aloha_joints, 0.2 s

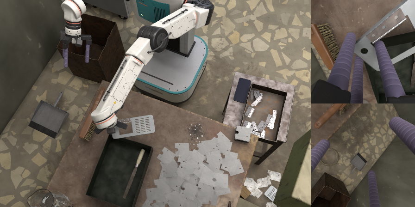R joints 170 44 36 123 -58 -60 158, 581 -189 1029, 65 10 -76, 74 14 65, 115. L joints 122 -17 -17 41 67 -113 43, 744 94 893, -17 -10 -98, -8 99 -8, 41. Torso joints 530. Camera 1058 568 2361, -31 -22 -93, -44 90 -7
[2.127, -0.290, -0.302, 0.710, 1.166, -1.980, 0.756, 0.35, 2.971, 0.769, 0.621, 2.154, -1.017, -1.040, 2.759, 0.99, 0.530]

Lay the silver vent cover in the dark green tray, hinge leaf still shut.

[2.169, -0.292, -0.251, 0.770, 1.015, -1.891, 0.584, 0.27, 2.972, 0.769, 0.622, 2.153, -1.015, -1.042, 2.757, 0.99, 0.530]
